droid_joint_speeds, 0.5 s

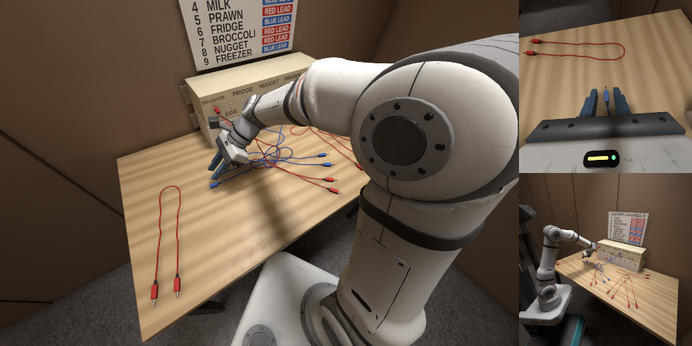R joints -51 15 110 49 66 -116, 233 456 72, -54 42 -73, 62 79 0, 29. Torso joints 286. Base. Head 26 52. Camera -8 183 491, 56 27 -78, 43 -90 0

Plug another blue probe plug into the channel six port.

[-0.01, 0.03, 0.03, 0.02, -0.05, -0.06, 0.74, 0.000, 0.000, 0.000, 0.000, 0.00, 0.00]
